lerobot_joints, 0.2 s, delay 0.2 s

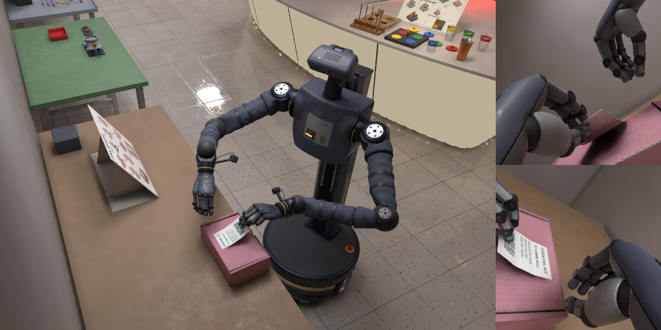R joints 68 29 -52 83 65 -60 1, 679 -76 946, 20 18 -96, 72 64 27, 8, tips 15 36 124, 21 58 125, 4 59 125, -12 59 122, -28 61 109. L joints 63 39 -87 109 -35 -52 102, 630 45 921, 80 -29 -53, -50 18 -85, 0, tips 15 -43 123, 23 -54 124, 5 -54 124, -10 -43 56, -22 -42 51. Torso joints 597. Base. Camera 1397 707 2045, -59 -50 -64, -66 75 3
{"right_j1.pos": 67.5, "right_j2.pos": 29.0, "right_j3.pos": -51.8, "right_j4.pos": 83.0, "right_j5.pos": 65.0, "right_j6.pos": -59.7, "right_j7.pos": 0.6, "right_grip.pos": 8, "right_thumb_x.pos": 15.2, "right_thumb_y.pos": 35.5, "right_thumb_z.pos": 124.3, "right_index_x.pos": 21.2, "right_index_y.pos": 58.3, "right_index_z.pos": 125.5, "right_middle_x.pos": 4.1, "right_middle_y.pos": 58.9, "right_middle_z.pos": 125.2, "right_ring_x.pos": -12.1, "right_ring_y.pos": 59.3, "right_ring_z.pos": 121.9, "right_little_x.pos": -27.6, "right_little_y.pos": 61.1, "right_little_z.pos": 109.4, "left_j1.pos": 63.2, "left_j2.pos": 39.5, "left_j3.pos": -86.8, "left_j4.pos": 109.4, "left_j5.pos": -35.5, "left_j6.pos": -51.6, "left_j7.pos": 101.8, "left_grip.pos": 0, "left_thumb_x.pos": 14.5, "left_thumb_y.pos": -42.9, "left_thumb_z.pos": 123.3, "left_index_x.pos": 23.4, "left_index_y.pos": -54.3, "left_index_z.pos": 124.2, "left_middle_x.pos": 5.3, "left_middle_y.pos": -53.9, "left_middle_z.pos": 124.0, "left_ring_x.pos": -10.0, "left_ring_y.pos": -43.0, "left_ring_z.pos": 56.2, "left_little_x.pos": -21.8, "left_little_y.pos": -42.0, "left_little_z.pos": 50.6, "t1.pos": 596.9, "forward.pos": 0.0, "left.pos": 0.0, "turn_left.pos": 0.0}

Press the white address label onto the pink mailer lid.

{"right_j1.pos": 69.2, "right_j2.pos": 17.9, "right_j3.pos": -54.6, "right_j4.pos": 72.0, "right_j5.pos": 60.1, "right_j6.pos": -56.2, "right_j7.pos": 1.0, "right_grip.pos": 9, "right_thumb_x.pos": 15.1, "right_thumb_y.pos": 35.5, "right_thumb_z.pos": 124.3, "right_index_x.pos": 21.1, "right_index_y.pos": 58.7, "right_index_z.pos": 125.1, "right_middle_x.pos": 3.9, "right_middle_y.pos": 59.3, "right_middle_z.pos": 125.2, "right_ring_x.pos": -12.2, "right_ring_y.pos": 59.3, "right_ring_z.pos": 121.9, "right_little_x.pos": -27.6, "right_little_y.pos": 61.1, "right_little_z.pos": 109.4, "left_j1.pos": 63.2, "left_j2.pos": 39.4, "left_j3.pos": -86.8, "left_j4.pos": 109.5, "left_j5.pos": -35.4, "left_j6.pos": -51.7, "left_j7.pos": 101.7, "left_grip.pos": 0, "left_thumb_x.pos": 13.8, "left_thumb_y.pos": -50.9, "left_thumb_z.pos": 120.3, "left_index_x.pos": 21.7, "left_index_y.pos": -49.0, "left_index_z.pos": 122.6, "left_middle_x.pos": 6.0, "left_middle_y.pos": -49.3, "left_middle_z.pos": 121.2, "left_ring_x.pos": -10.2, "left_ring_y.pos": -42.5, "left_ring_z.pos": 56.0, "left_little_x.pos": -21.4, "left_little_y.pos": -42.0, "left_little_z.pos": 50.5, "t1.pos": 596.9, "forward.pos": 0.0, "left.pos": 0.0, "turn_left.pos": 0.0}
